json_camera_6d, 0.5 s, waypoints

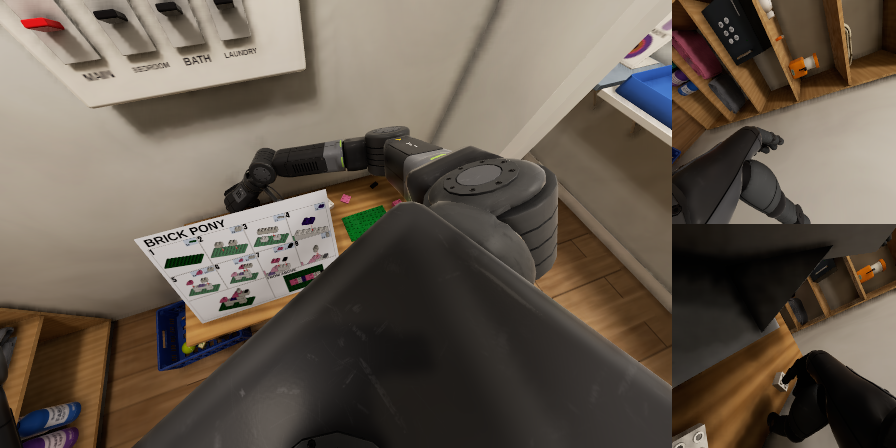R -290 -37 728, -17 23 96, -82 50 -27, 28, tips 15 17 124, 15 77 125, 6 44 74, -10 40 66, -22 39 60. L -634 75 308, -52 -81 27, 81 -57 -15, 96, tips 15 12 123, 21 -106 124, 4 -106 125, -13 -107 122, -28 -104 102. Base. Head -44 62. Camera 1437, 0 -47 -88
{"right": {"position": [-0.290, -0.037, 0.728], "rotation": [0.543, 0.833, -0.106, -0.823, 0.502, -0.265], "gripper": 0.028, "thumb": [0.015, 0.017, 0.124], "index": [0.015, 0.077, 0.125], "middle": [0.006, 0.044, 0.074], "ring": [-0.010, 0.040, 0.066], "little": [-0.022, 0.039, 0.060]}, "left": {"position": [-0.634, 0.075, 0.308], "rotation": [-0.274, -0.146, -0.951, 0.808, -0.571, -0.145], "gripper": 0.096, "thumb": [0.015, 0.012, 0.123], "index": [0.021, -0.106, 0.124], "middle": [0.004, -0.106, 0.125], "ring": [-0.013, -0.107, 0.122], "little": [-0.028, -0.104, 0.102]}, "base": [0.000, 0.000, 0.000], "head": [-0.768, 1.081]}

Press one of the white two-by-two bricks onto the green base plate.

{"right": {"position": [-0.324, -0.033, 0.726], "rotation": [0.648, 0.761, 0.023, -0.714, 0.618, -0.329], "gripper": 0.028, "thumb": [0.015, 0.017, 0.124], "index": [0.015, 0.077, 0.125], "middle": [0.006, 0.043, 0.074], "ring": [-0.010, 0.040, 0.066], "little": [-0.021, 0.039, 0.060]}, "left": {"position": [-0.634, 0.075, 0.308], "rotation": [-0.273, -0.146, -0.951, 0.808, -0.571, -0.145], "gripper": 0.096, "thumb": [0.015, 0.012, 0.123], "index": [0.021, -0.106, 0.124], "middle": [0.004, -0.106, 0.125], "ring": [-0.013, -0.107, 0.122], "little": [-0.028, -0.104, 0.102]}, "base": [0.000, 0.000, 0.000], "head": [-0.766, 1.080]}
